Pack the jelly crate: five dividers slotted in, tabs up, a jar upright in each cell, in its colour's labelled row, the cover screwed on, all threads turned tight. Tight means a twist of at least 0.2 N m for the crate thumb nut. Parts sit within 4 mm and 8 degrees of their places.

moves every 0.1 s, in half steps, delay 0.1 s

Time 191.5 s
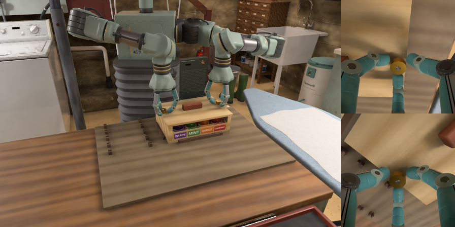C528 R491609464500600500554500416030t500477647i520511646m480512647e423532477 L547609483500600500563500578030t500523647i520489646m480488647e604563520

hold
hold
R496498502500504500500t500505500i496498500m505497500 L498498502500504500500t500494500i496502500m505503500
R498498502500508500500 L498498502500508500500
R498498502500514500500t500505500m505497500 L498498502500514500500i496502500
R498496502500522500500i496498500m504498500 L498496502500522500500t500499500i496502500m504503500
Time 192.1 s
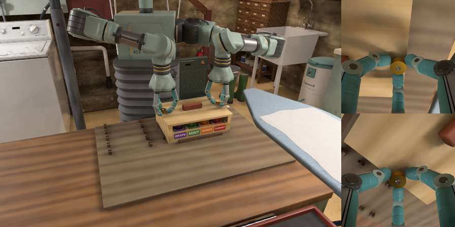C528 R490609464500600501552500415024t500480647i518510646m483510647e423532477 L547609482500600500564500577024t500519647i518490646m483490647e604563520

R498496502500540500500t500500499i496498500m501500499 L498496502500542500500t500497498i498501499m503502498
R498498502500564500500t500505498i495497498m506497497e500516496 L498496502500564500500t500493497i493504497m509505496
R498498502498594500500t500510496i491495495m510493494 L498498502500596498500t500490496i491506495m511505494
R498498504498618500500t500513494i488493492m514490492 L498498502498620500500t500491497i492507495
R498498504500632500500m513490493 L498496502498636500500
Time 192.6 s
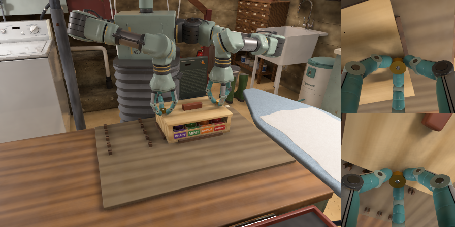C528 R490609464500600501517501401019t500481647i515508646m486509646e423534477 L547609482500600500588500548019t500517646i515490646m485492647e604561520

R498496502500638500500t500512495i489494494 L498496502500642500500t500491496i491508495m511505495
R498496502500640500500t500511495i489493494m512490493 L498496504500644498500t500490495i490509494m512506494
R498496502500640500500 L498496502500644498500t500489495i488510493m513507493
R498496502500640500500e496524496 L498496504500642500500
R498496502498638500500 L498496502500642500500e502478500
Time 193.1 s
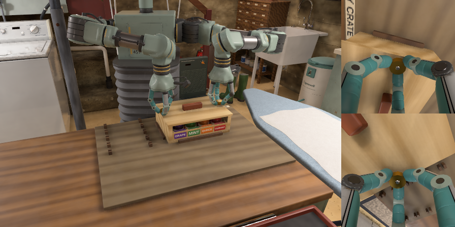C528 R490609464500600501423500436018t500482646i514509645m486509646e422537476 L547609482500600500584500445019t500517646i515490646m485491646e605557521

R500498502498638500500 L498496502500642500500i489510493
R500496502498638500500i490493494m511489492 L498496502500644500500
R498498502500640500500 L498498502500644500500
R498498500500640500500e500530496 L498496502500644500500
R498496500500640500500 L498496502500642500500
